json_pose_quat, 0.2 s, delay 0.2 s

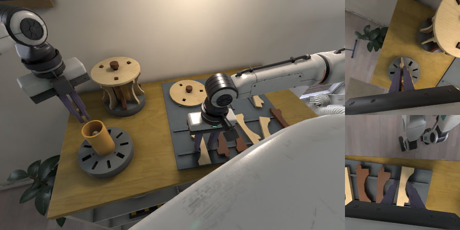R 308 -280 30, 0 0 -100, 40 92 0, 37. L 539 29 157, 0 0 -100, 21 -98 0, 7. Base. Head -32 50. Camera 133 -41 529, 54 -34 -77, -53 -85 0
{"right": {"position": [0.308, -0.280, 0.030], "rotation": [0.001, -0.204, -0.979, -0.001], "gripper": 0.037}, "left": {"position": [0.539, 0.029, 0.157], "rotation": [0.000, -0.994, -0.107, -0.001], "gripper": 0.007}, "base": [0.000, 0.000, 0.000], "head": [-0.562, 0.874]}

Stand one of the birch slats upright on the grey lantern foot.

{"right": {"position": [0.310, -0.280, 0.029], "rotation": [0.002, -0.204, -0.979, 0.002], "gripper": 0.000}, "left": {"position": [0.539, 0.029, 0.156], "rotation": [0.004, -0.994, -0.107, -0.004], "gripper": 0.023}}
